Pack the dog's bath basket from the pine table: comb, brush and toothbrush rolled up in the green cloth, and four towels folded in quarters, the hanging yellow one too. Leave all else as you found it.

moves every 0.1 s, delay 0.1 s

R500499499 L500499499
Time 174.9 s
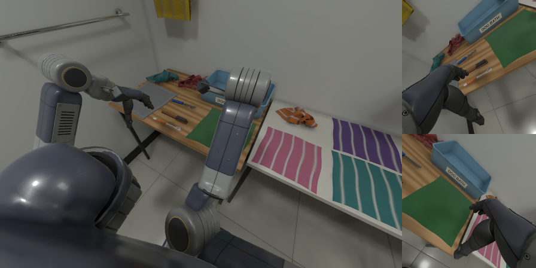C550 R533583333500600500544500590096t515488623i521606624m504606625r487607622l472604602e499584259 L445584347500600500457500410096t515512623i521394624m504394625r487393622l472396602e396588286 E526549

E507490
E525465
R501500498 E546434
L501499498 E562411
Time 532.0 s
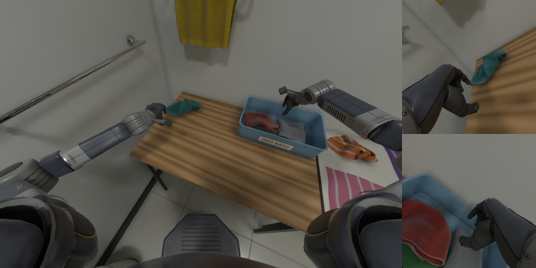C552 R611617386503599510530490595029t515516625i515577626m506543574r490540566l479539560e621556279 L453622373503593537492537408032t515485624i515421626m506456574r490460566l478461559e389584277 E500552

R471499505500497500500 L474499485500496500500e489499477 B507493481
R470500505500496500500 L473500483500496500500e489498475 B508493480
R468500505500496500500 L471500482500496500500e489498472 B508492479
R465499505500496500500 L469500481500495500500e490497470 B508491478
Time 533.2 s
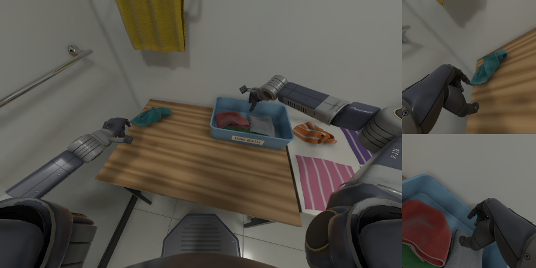C552 R567617392501599510510489599029t515516625i515577626m506543574r490540566l479539560e609555296 L415622348496593537510538408032t515485624i515421626m506456574r490460566l478461559e379580236 E500552

R468499499500496500500e486502513 L475499478500496500500 B508492479
R470499499500496500500e487500511 L477500479500496500500 B508492481
R472501499500496501500e488502510 L479501480500496500500 B507493482
R475500498500497501500e488501509 L481499481500497500500e502483481 B506494483
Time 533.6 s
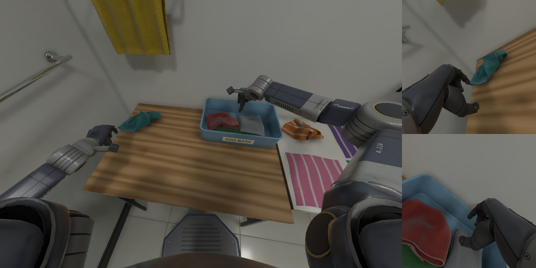C552 R553617392501599510504490599029t515516625i515577626m506543574r490540566l479539560e603555301 L403622339494593537516538409032t515485624i515421626m506456574r490460566l478461559e381576223 E500552

R477499497500497500500e489500508 L483499482500497500500e497466489 B506494485
R480499497500497500500e490500508 L485499484500497500500e494455496 B505495487
R483499499500498500500 L488499487500498500500e496458503 B504496489
R487499499500498500500 L491499489500498500500e498467504 B503497491
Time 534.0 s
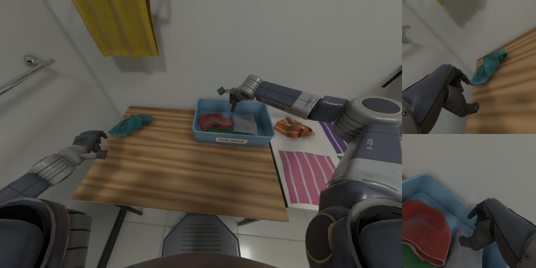C552 R543617392500599510499490599029t515516625i515577626m506543574r490540566l479539560e599555305 L396622332492593537520538410032t515485624i515421626m506456574r490460566l478461559e380563217 E500552

R489499498 L493499491e499476502 B503497493
R493499498501499500500 L495499494500499500500e500486504 B502498495
R497500498 L497500496e500493503
hold
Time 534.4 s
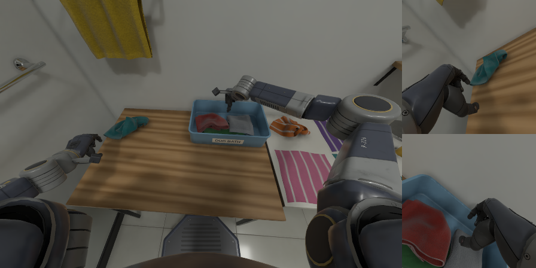C552 R538617391500599511497489599029t515516625i515577626m506543574r490540566l479539560e596555306 L392622328491593537522538410032t515485624i515421626m506456574r490460566l478461559e380552217 E500552

R500498499
hold
hold
hold
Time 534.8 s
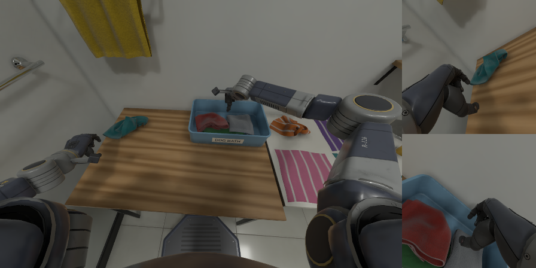C552 R538616391500599511497489599029t515516625i515577626m506543574r490540566l479539560e596555306 L392621328491593536522538410032t515485624i515421626m506456574r490460566l478461559e380551217 E500552

R491504504501502500500t500501500i500499500
R481509509502503500500t500502500
R478513510502504500500t500506499i500495499m500500499r500500499l500500499
R481514509502504500500t500502500i500498500m500501500r500501500l500500499
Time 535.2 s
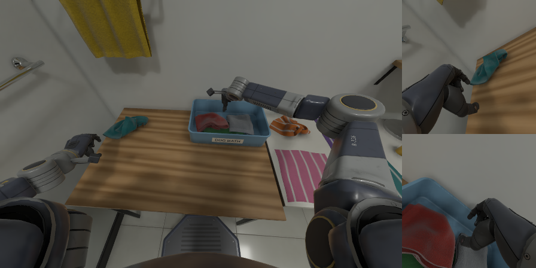C552 R532619394500599512500488599027t515517625i515576625m506543574r490540566l479539560e592557309 L392621328491593536522538410032t515485624i515421626m506456574r490460566l478461559e380551217 E500552

R483516508503504500500t500504500i500496500m500500499
R484518507503504500500t500499500i500501500m500500501r500500501l500500501e476510510
R484522507e478511507
R485525507e478515506
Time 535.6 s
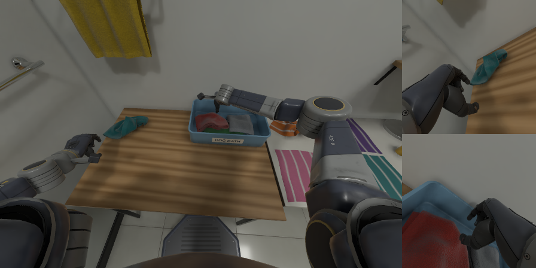C552 R524627398501599515506485599023t515520624i515573625m506543574r490540566l479539560e582562313 L392621328491593536522538410032t515485624i515421626m506456574r490460566l478461559e380551217 E500552

R488526505e481517504
R492524504e485515502
R496519502e489511501
R499513499
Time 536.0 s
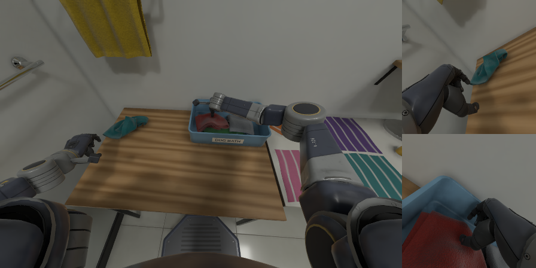C552 R520638401501599515506485599025t515519624i515574625m506544575r490540566l478539560e574568315 L392621328491593536522537410032t515485624i515421626m506456574r490460566l478461559e380551217 E500552

R500509499
R501509499
R501507499
R501505499
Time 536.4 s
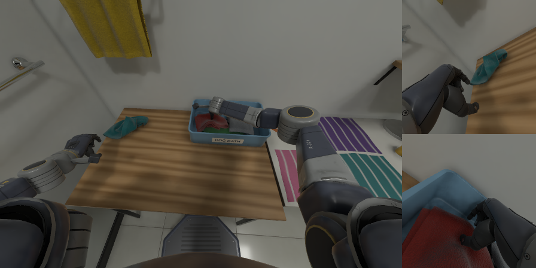C552 R519642401501599516506484599025t515519624i515574625m506544575r490540566l478539560e572571315 L392621328491593536522538410032t515485624i515421626m506456574r490460566l478461559e380551217 E500552

R501505499t501500501
hold
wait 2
Rt501499500
hold
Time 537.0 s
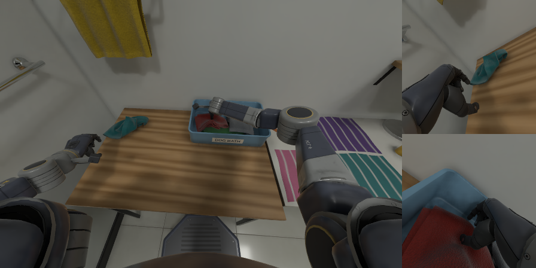C552 R519642401501599515506485599024t514520624i515574625m506544575r490540566l478539560e572571316 L392621328491593536522538410032t515485624i515421626m506456574r490460566l478461559e380551218 E500552

R501504499499500500500t501500500i500501500
R502504499494500500500t501505500i500496500m500500499r500500499l500500499
R502505499488500501500t501501500i500498500
R501506498485500501500t500502500i500498500
